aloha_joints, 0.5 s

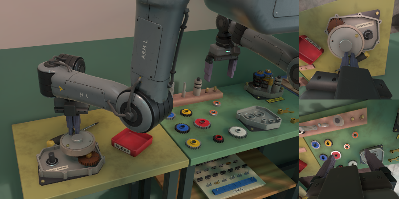R joints 0 -2 -1 101 -9 -101 10, 428 -221 156, 0 0 -100, 0 -100 0, 94. L joints -2 -1 31 92 -74 -90 -160, 357 351 89, 0 0 -100, 39 92 0, 7. Torso joints 646. Base. Camera -480 511 682, 78 -38 -50, -41 -91 5
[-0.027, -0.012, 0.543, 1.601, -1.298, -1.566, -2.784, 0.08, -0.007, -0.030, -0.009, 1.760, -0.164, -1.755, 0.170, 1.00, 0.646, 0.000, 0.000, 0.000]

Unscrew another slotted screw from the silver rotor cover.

[-0.060, -0.042, 0.529, 1.646, -1.071, -1.578, -2.488, 0.00, -0.006, -0.030, -0.009, 1.759, -0.164, -1.755, 0.170, 1.00, 0.646, 0.000, 0.000, 0.000]
